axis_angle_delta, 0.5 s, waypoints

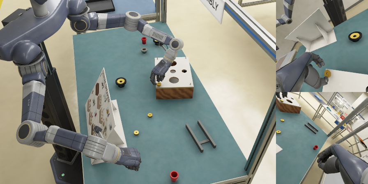R 590 -402 1062, 0 0 -100, 77 64 0, 0, tips 15 43 124, 24 50 125, 6 51 125, -10 41 60, -21 41 55. L 519 225 962, 0 0 -100, 58 81 0, 38, tips 15 -20 124, 23 -73 125, 7 -73 125, -10 -40 65, -22 -39 59. Base. Camera 858 -915 2012, -28 67 -69, 94 34 -5

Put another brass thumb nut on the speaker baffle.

right position: 0.0 0.0 0.0; rotation: -0.30 -0.77 -0.56 0.3; thumb: 0.1 0.3 -0.1; index: -0.2 -0.3 -0.1; middle: 0.0 -0.2 -0.1; ring: 0.0 0.0 0.0; little: 0.1 -0.1 0.0
left position: -1.1 -9.7 2.2; rotation: 0.05 0.02 1.00 5.2; gripper: 3.8; thumb: 0.0 0.0 0.0; index: 0.0 0.0 0.0; middle: 0.0 0.0 0.0; ring: 0.0 0.0 0.0; little: 0.0 0.0 -0.1
base: 0.0 0.0 -0.1
